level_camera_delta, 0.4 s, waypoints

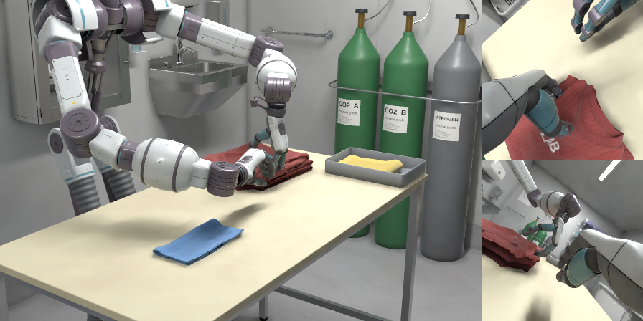R 72 674 2026, 43 68 60, 39 -74 55, 7, tips 21 44 153, 30 72 155, 6 72 155. L 62 678 2227, -52 77 38, -61 -64 46, 60, tips 21 -17 153, 30 -98 155, 5 -98 154. Base. Camera 764, 0 29 96, 100 0 0

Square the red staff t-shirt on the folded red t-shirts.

R500500500500500500501t500500500i500499499m500500500 L501498499503500503487t500492500i500508500m500508500
